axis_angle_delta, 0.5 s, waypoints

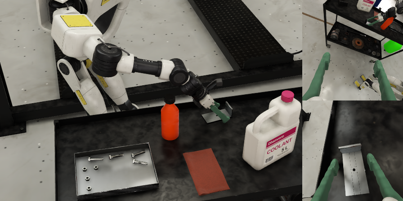R 758 -139 973, 38 48 -79, 78 -63 0, 82. L 431 484 1250, 44 -60 -67, -66 -72 22, 124. Camera 1349 -1566 2253, -43 65 -62, 85 53 -3

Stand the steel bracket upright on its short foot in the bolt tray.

right position: 0.0 0.0 -0.5; rotation: 0.78 -0.63 -0.03 0.5; gripper: 7.2
left position: -0.1 0.0 0.0
